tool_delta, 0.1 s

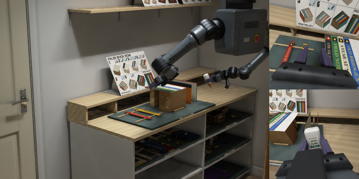R 544 703 3110, -76 37 54, 52 -16 84, 43. L 130 708 2933, -59 62 51, 66 2 75, 42. Base. Camera 911, 0 24 97, 100 0 0

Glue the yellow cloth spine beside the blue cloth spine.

R500500500500500500496 L471470522500501499500 B500500500
